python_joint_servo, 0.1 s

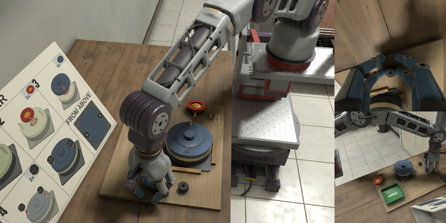R joints 32 61 53 0 66 76, 937 -394 30, 0 1 -100, -31 -95 -1, 20, tips 19 -18 147, 18 18 146, -18 17 146, -18 -17 146. Torso joints 351. Base. Camera 1399 -283 720, -73 -11 -67, -15 99 0
arm.servo_j([0.557, 1.070, 0.926, 0.005, 1.155, 1.325])
arm.gripper.move(0.020)
arm.move_thumb(0.019, -0.018, 0.147)
arm.move_index(0.018, 0.018, 0.146)
arm.move_middle(-0.018, 0.017, 0.146)
arm.move_ring(-0.018, -0.017, 0.146)
torso.move(0.351)
base.move(0.000, 0.000, 0.000)

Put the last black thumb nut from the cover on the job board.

arm.servo_j([0.557, 1.070, 0.930, 0.006, 1.150, 1.323])
arm.gripper.move(0.040)
arm.move_thumb(0.019, -0.029, 0.147)
arm.move_index(0.018, 0.030, 0.146)
arm.move_middle(-0.018, 0.009, 0.139)
arm.move_ring(-0.018, -0.008, 0.139)
